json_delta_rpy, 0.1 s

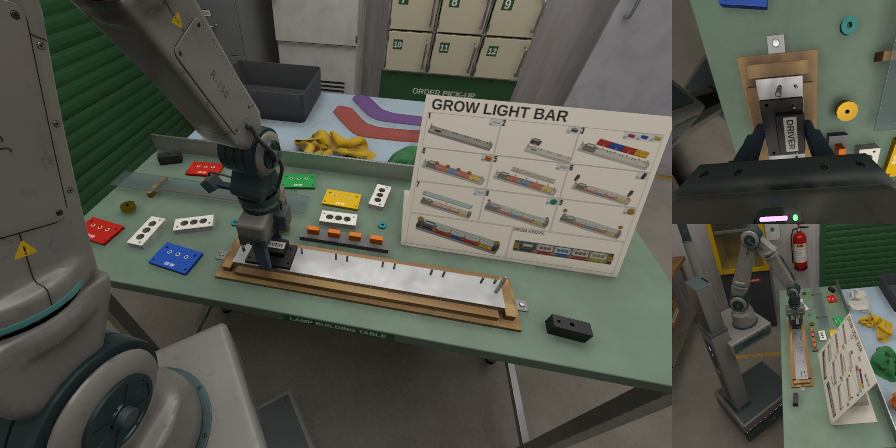R 272 -245 42, 0 -1 -100, 77 -64 0, 55. Base. Camera -132 -162 509, 62 -35 -71, -48 -88 1

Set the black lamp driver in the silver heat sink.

{"arm": {"grip": 0.60}}
